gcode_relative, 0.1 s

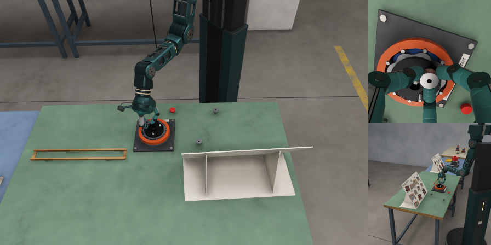R 474 149 877, 1 0 -100, -81 -59 -1, 20, tips 0 -19 152, 16 9 152, -16 9 153. Base. Camera 849 899 1859, -39 -50 -77, -76 64 -4

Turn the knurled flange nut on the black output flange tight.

G91 G1 X-0.2 Y0.0 Z-0.4 A-0.6 B0.3 C9.2 S22.2
M100 (thumb) 0.0 -1.9 0.2
M100 (index) 1.0 1.6 0.4
M100 (middle) -1.6 1.3 0.5
